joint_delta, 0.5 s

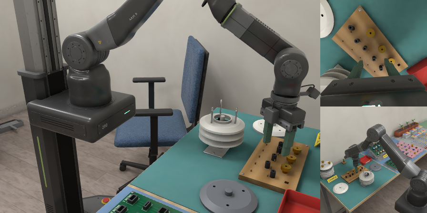R joints -8 60 63 0 57 -41, 685 27 64, -1 0 -100, 76 -65 -1, 63. Torso joints 509. Base. Camera 745 -754 480, -44 81 -39, 88 47 0

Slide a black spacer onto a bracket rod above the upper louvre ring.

R501509498499491500500 B500500500
